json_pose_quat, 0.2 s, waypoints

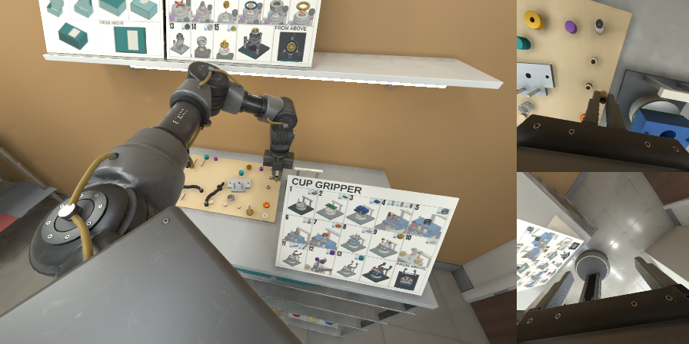R 529 -288 376, 0 0 -100, 0 -100 0, 110. L 563 382 74, 0 0 -100, 54 -84 0, 12. Base. Head 44 44. Camera 110 57 638, 52 49 -70, 69 -73 0
{"right": {"position": [0.529, -0.288, 0.376], "rotation": [0.000, 1.000, 0.000, -0.001], "gripper": 0.110}, "left": {"position": [0.563, 0.382, 0.074], "rotation": [0.001, -0.959, -0.284, -0.002], "gripper": 0.012}, "base": [0.000, 0.000, 0.000], "head": [0.759, 0.769]}

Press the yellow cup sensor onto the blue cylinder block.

{"right": {"position": [0.528, -0.289, 0.376], "rotation": [0.000, 1.000, 0.000, 0.000]}, "left": {"position": [0.547, 0.332, 0.096], "rotation": [0.000, -0.958, -0.286, -0.001], "gripper": 0.000}}
